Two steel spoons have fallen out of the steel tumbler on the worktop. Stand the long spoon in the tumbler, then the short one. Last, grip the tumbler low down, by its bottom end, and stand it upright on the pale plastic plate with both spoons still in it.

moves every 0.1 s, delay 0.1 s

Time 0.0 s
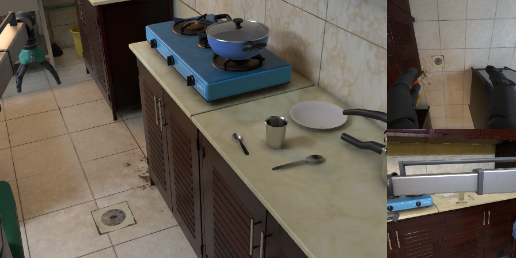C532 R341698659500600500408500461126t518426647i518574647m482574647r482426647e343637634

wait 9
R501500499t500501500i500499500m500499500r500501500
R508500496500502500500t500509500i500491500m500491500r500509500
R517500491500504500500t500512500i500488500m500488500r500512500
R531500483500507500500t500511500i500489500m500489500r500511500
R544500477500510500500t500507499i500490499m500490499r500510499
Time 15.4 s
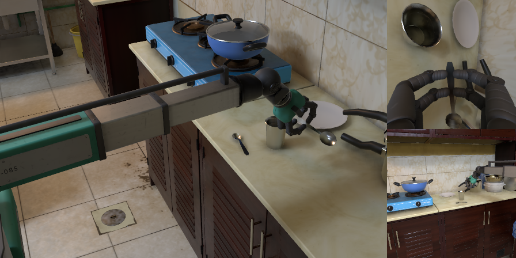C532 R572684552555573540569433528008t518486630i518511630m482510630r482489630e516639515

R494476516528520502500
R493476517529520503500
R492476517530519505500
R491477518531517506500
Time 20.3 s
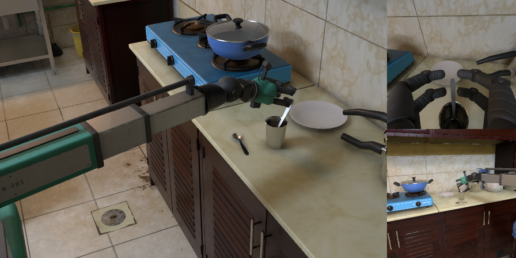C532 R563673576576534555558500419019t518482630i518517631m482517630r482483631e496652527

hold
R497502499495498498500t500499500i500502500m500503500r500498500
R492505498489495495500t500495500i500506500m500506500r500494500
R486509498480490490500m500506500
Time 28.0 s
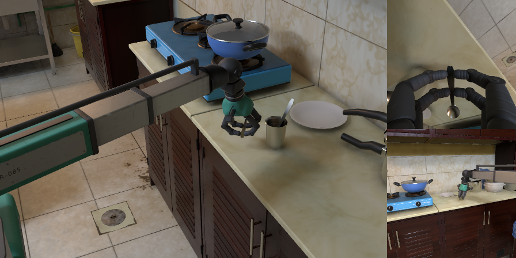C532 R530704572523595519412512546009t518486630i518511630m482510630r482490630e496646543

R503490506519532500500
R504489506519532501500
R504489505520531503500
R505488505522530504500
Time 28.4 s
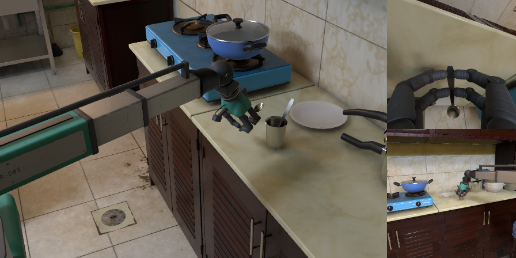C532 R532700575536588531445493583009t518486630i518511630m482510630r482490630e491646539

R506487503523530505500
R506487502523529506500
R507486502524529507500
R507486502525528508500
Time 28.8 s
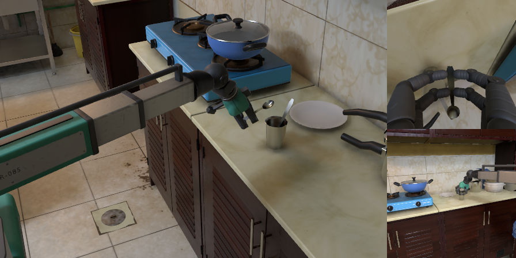C532 R535694576547578542488459590009t518486630i518511630m482510630r482490630e487646534

R508485501525527509500
R508485500526526510500
R509484500526525511500
R509484500527524512500
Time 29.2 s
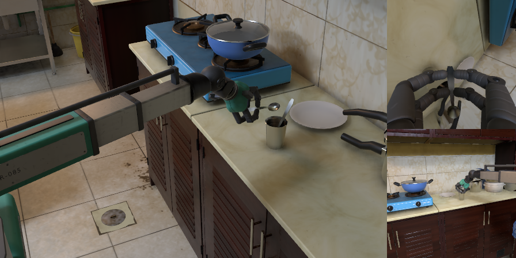C532 R539688577555568548524432569009t518486630i518511630m482510630r482490630e486646531

R510484500528524512500
R510485498528523512500
R511484498529522513500t500505497r500506497
R512483497529521514500
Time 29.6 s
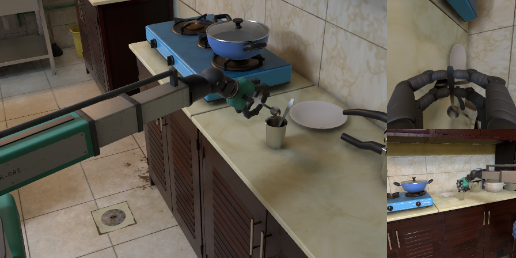C532 R544680576564555554557419514009t518486630i518511630m482510630r482490630e485646527

R512483497530520514500
R512483497530519514500
R512483496531518514500
R512482496531517515500
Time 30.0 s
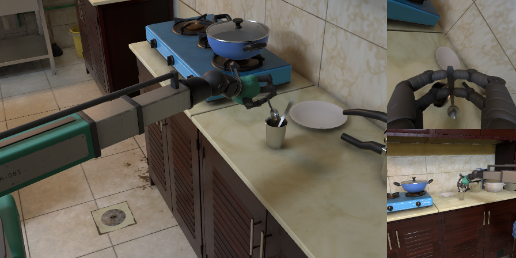C532 R549673575570544556568435466009t518486630i518511630m482510630r482490630e486646525

R512483496531516515500
R513484496531514514500
R512485496528512512500
R509489496521509509500
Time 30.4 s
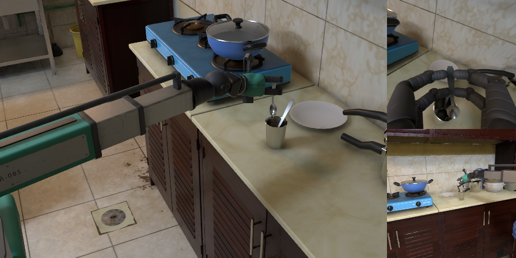C532 R555665573576532557565476428009t518486630i518511630m482510630r482490630e488646523

R505493497513505506500
R503496499507503503500
hold
hold
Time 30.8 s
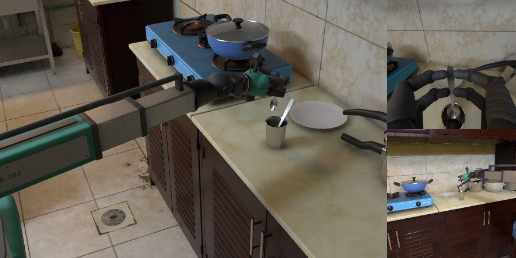C532 R557662572578526556558500419009t518486630i518511630m482510630r482490630e489646523

hold
hold
R500504500e500503499
R500511500e500510499
R500519500e500517499
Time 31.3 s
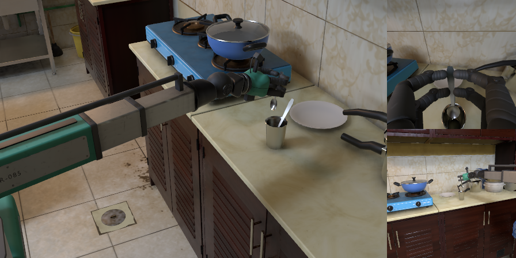C532 R557663572578526556558500419009t518486630i518511630m482510630r482490630e489648523

R500525500e500521500
R500529500e501522500
R500527500e501521500
R500525500e500521500
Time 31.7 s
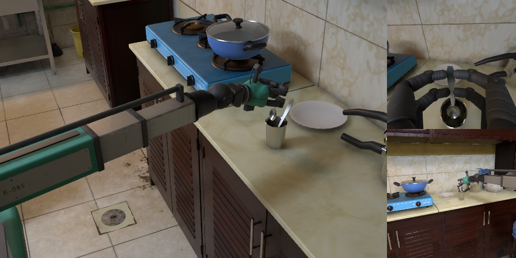C532 R557674572578527556558500419009t518486630i518511630m482510630r482490630e489658523

R500525500e500521500
R500525500e500521500
R500524500e500521499
R499521500e499521499
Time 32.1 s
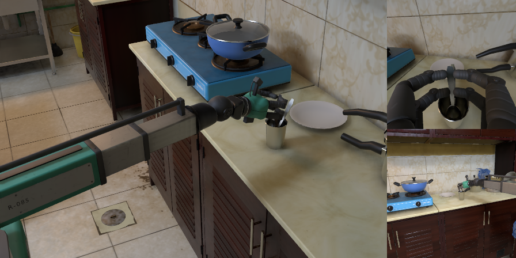C532 R557684572578528556558500419009t518486630i518511630m482510630r482490630e489668523

R500516500e499520499
R500508500
hold
hold
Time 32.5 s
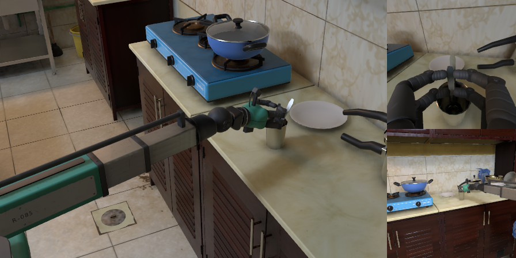C532 R557689572578526556558500419009t518486630i518511630m482510630r482490630e489673523

hold
hold
Rt500504498i500494498m500496499r500505499
Rt500497505i500505508m500507509r500496507
Rt500474517i500529518m500531518r500469518
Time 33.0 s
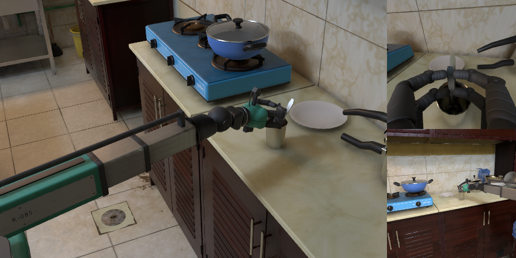C532 R557689572578526556558500419009t518486630i518511631m482511631r482490631e489673523

Rt500450518i500552517m500553517r500446517
Rt500451509i500551508m500550507r500448508
Rt500466499m500531499
Rt500485498i500518497m500517497r500483497
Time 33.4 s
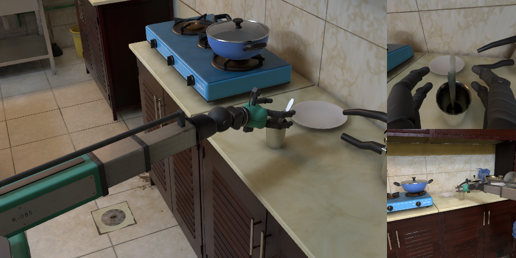C532 R557689572578526556558500419110t518436648i518562649m482562649r482438649e489673523

Rt500494499
Rt500498500
Rt500498500
R500499500t500499500
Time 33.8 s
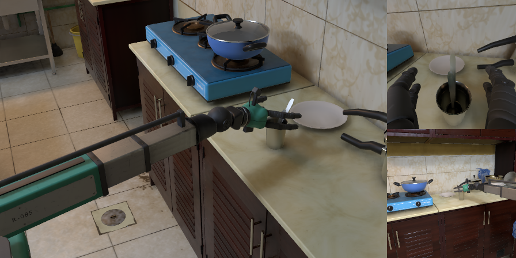C532 R557689572578526556558500419126t518426647i518574647m482574647r482426647e489673523

R500493500e500493499
R500484500t500501500e500484499
R500478500e500479499
R500479500e500478500
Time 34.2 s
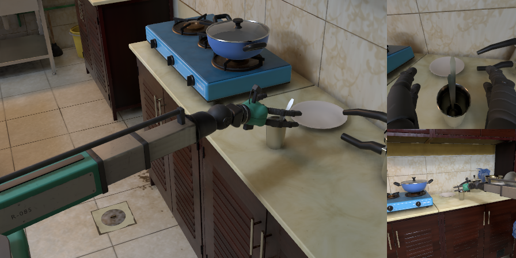C532 R557684572578526556558500419126t518426647i518574647m482574647r482426647e489667523

R500484500e500484499
Re500492499
R500499500
hold
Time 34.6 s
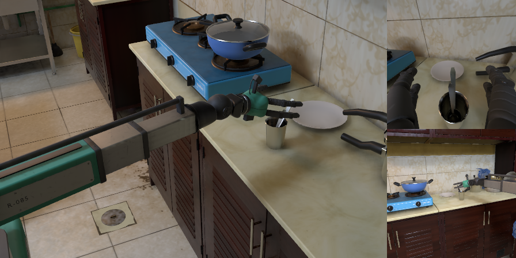C532 R557679572578526556558500419126t518426647i518574647m482574647r482426647e489663523

hold
hold
R500506499498500503500t500508500i500492500m500492500r500508500
R500514499495500506500t500512500i500488500m500488500r500512500
R499525498492500511500t500511499i500489499m500489499r500511499
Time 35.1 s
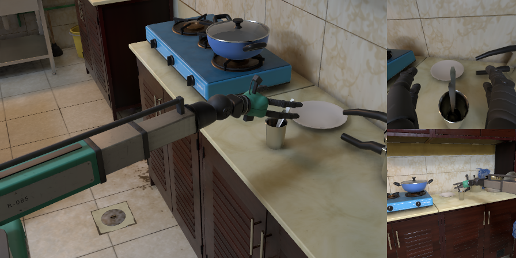C532 R557681572578529556558500419122t518431647i518569647m482569647r482431647e489663523

R499535498488500515500t500508499i500490499m500490499r500510499
R499541498486500518500t500506500i500496500m500496500r500504500
R499543498485500520500t500505500i500495500m500496500r500504500
R499540497484500520500t500497501i500494501m500494501r500506501
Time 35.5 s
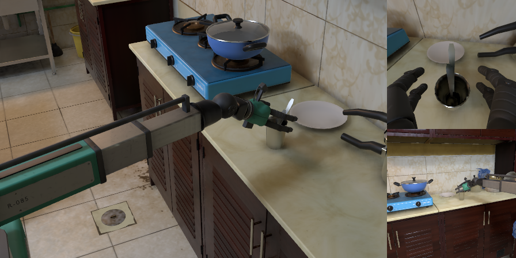C532 R557697571568555549558500419100t518442647i518558647m482558647r482442647e496663527

R499535497485500519500t500497500i500498500m500498500r500502500
R499525498489500514500t500498500i500499500m500499500r500501500
R500516499493500509500t500506500i500494500m500494500r500506500
R500508500497500505500t500504500i500501500m500501500r500499500
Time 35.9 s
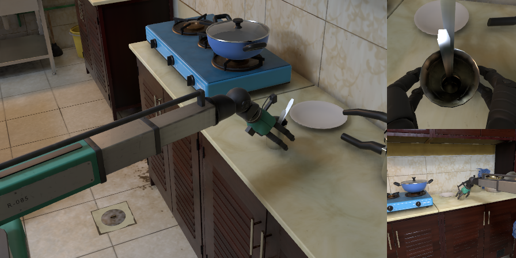C532 R556710569552577537559500419099t518440647i518555647m482555647r482445647e503663532

R500503500m500502500r500498500
hold
hold
Rt500504500i500497500m500497500r500503500
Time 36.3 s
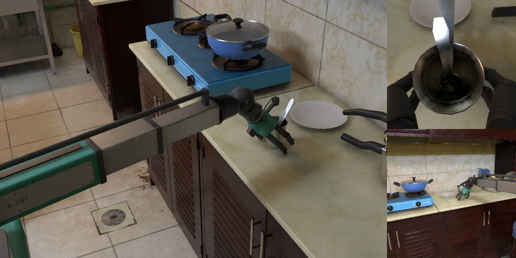C532 R556712569549580535559500419095t518444647i518555647m482555647r482445647e505663533

Rt500512500i500489500m500489500r500511500
Rr500511500
Rt500508500i500489500m500489500r500511500
Rt500504500i500489500m500489500r500511500
Rt500503500i500489500m500488500r500512500
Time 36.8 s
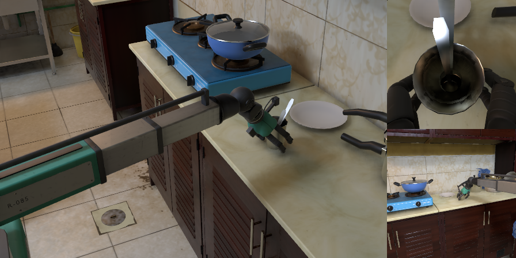C532 R556712569549580535559500419071t518457647i518543647m482543647r482457647e505663533

Rt500505500i500488500m500488500r500512500
Rt500509500i500494500m500495500r500505500
Rt500512500i500494500m500494500r500506500
Rt500501499i500497499m500496499r500504499
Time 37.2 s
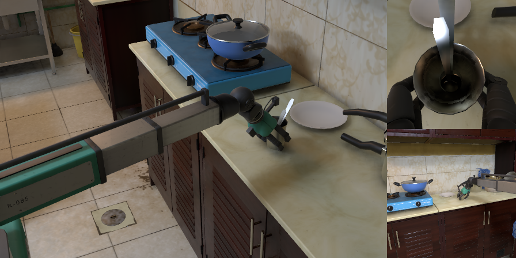C532 R556712569549580535559500419054t518462647i518532647m482532647r482468647e505663533

Rt500501499i500492498m500491498r500509498
Rt500504498i500487496m500487496r500513496
Rt500507498i500485496m500485496r500516496
Rt500506499m500487497
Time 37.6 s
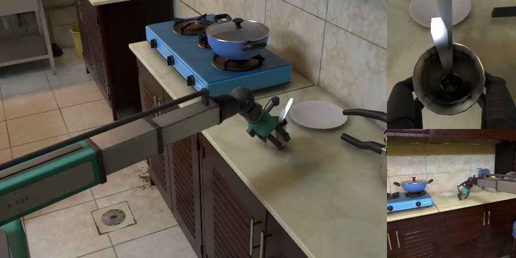C532 R556712569549580535559500419046t518467646i518529646m482528646r482470647e505663533

hold
hold
R500497500
R500491500r500516496e500491500
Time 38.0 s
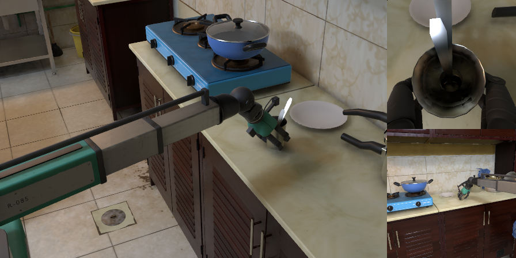C532 R556712569549580535559500419044t518468646i518528646m482527646r482470646e505663533

R500484500e500484500
R500481500e499482500
R499485500e499485500
R499493500e499493500
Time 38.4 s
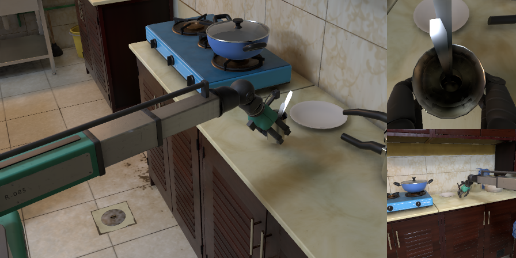C532 R556705569549580535559500419044t518468646i518528646m482527646r482470646e505656533

hold
hold
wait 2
R505500504
R510499509
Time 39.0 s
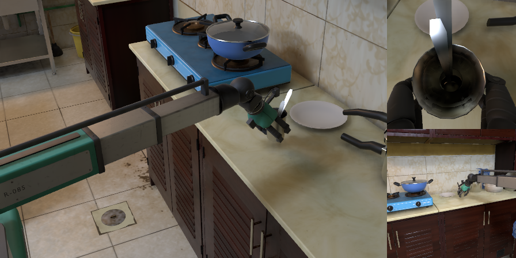C532 R556705569549580535559500419044t518468646i518528646m482527646r482470646e506655534

R518500517
R525500525
R533500532
R538500537
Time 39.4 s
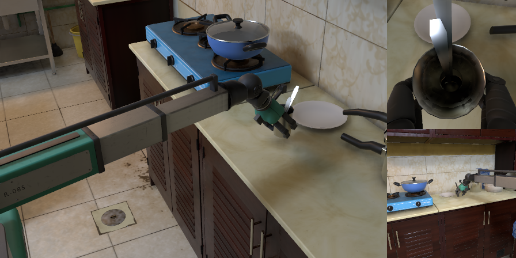C532 R563705576549580535559500419044t518468646i518528646m482527646r482470646e513655540

R540499540
R540499540
R540499539
R539499538
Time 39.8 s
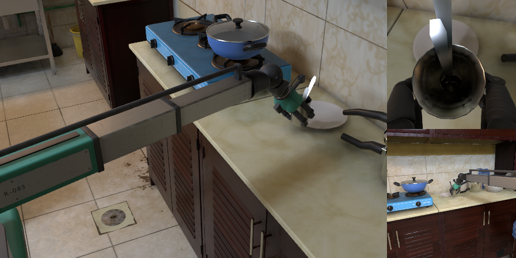C532 R581705593549580535559500419044t518468646i518528646m482527646r482470646e531655557

R534499534
R527499528
R519499519
R512499511
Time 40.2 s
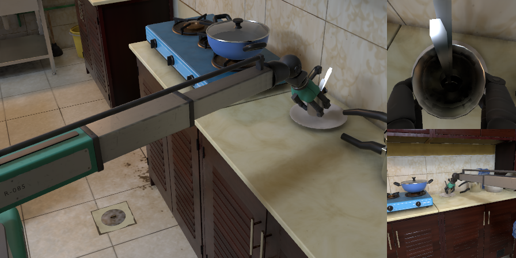C532 R597705608549580535558500419044t518468646i518528646m482527646r482470646e547655571

R505499505
hold
hold
hold
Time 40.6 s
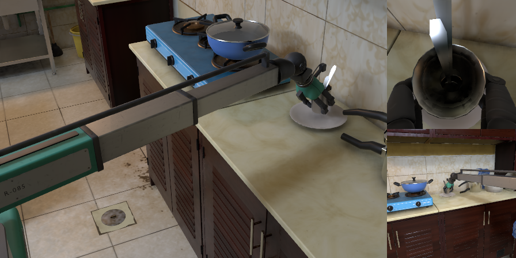C532 R600705611549580535559500419044t518468646i518528646m482527646r482470646e551655574

R500500500
R500505500e500505500
R500512500e500512500
R500517500e499517500
R500515500e499516500
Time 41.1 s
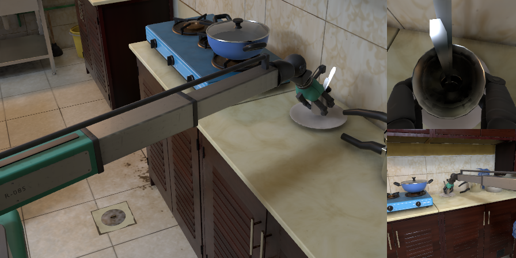C532 R601708611549580535559500419044t518468646i518528646m482527646r482470646e551660574

R500508500t500504499e500509500
hold
Rr500515496
hold
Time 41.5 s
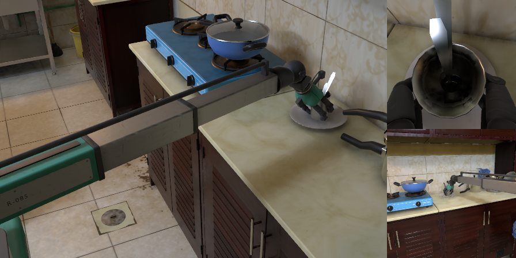C532 R601711611549580535559500419044t518468646i518528646m482527646r482470646e551662574

hold
Rt500503500i500492498m500492498r500510498
Rt500501500i500498500m500498500r500503500
Rt500499500i500501500m500501500r500499500
Rt500498500i500502500m500502500r500498500
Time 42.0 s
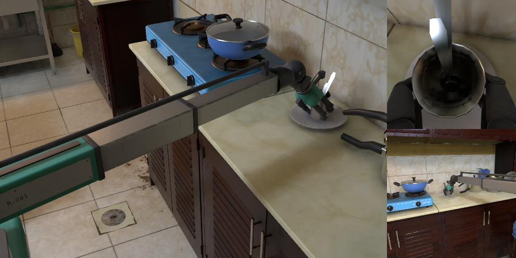C532 R601711611549580535559500419045t518468646i518529646m482528646r482469646e551662574

Rt500496500i500503500m500503500r500497500
R500500500t500494500i500507500m500507500r500494500
Rt500487500i500515500m500516500r500485500
Rt500491500r500487500
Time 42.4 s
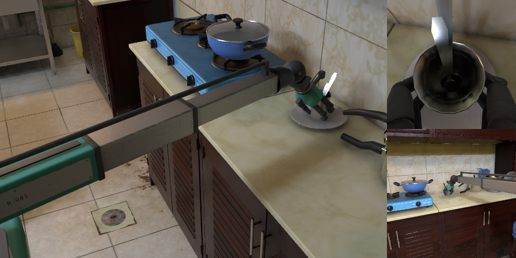C532 R601711611549580535559500419056t518462646i518534646m482533646r482465646e551662574

Rt500494501m500510500r500490500
Ri500504500r500496500
Rm500502500r500499500
hold
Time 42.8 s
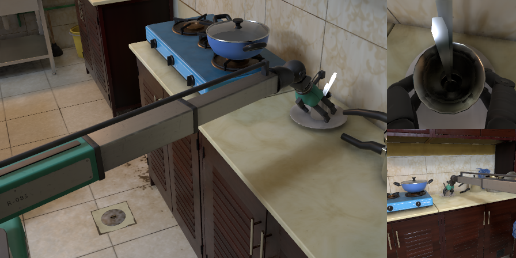C532 R601711611549580535559500419076t518454647i518546646m482545646r482453647e551662574

R498500499500500499500
R493497495501500498500
R486493489503500496500
R477488482506500493500
R468484475508500490500
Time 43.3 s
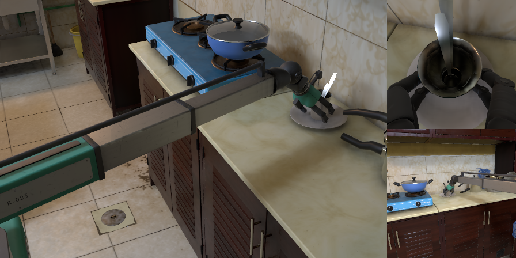C532 R597710609551578537558500419076t518454647i518546646m482546646r482453647e546662571

R463480471509500488500
R461477470509500488500
R462476471509500489500
R466478474508500490500
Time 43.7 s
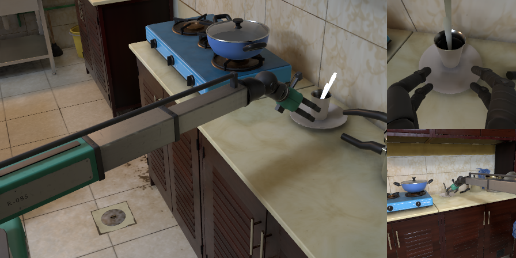C532 R582701597563563545558500419076t518454647i518546646m482546646r482453647e523662554

R476483482505500493500
R486490489503500496500
R495496495502500498500
hold
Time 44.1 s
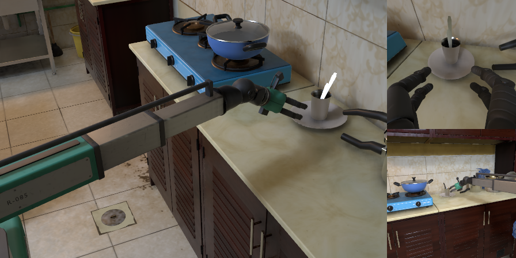C532 R570693589570551550559500419076t518454647i518546646m482546646r482453647e508662543

hold
hold
hold
hold
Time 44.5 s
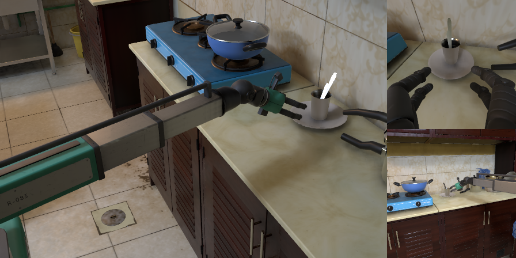C532 R570693589570550551559500419076t518454647i518546646m482546646r482453647e507662542

hold
hold
hold
hold
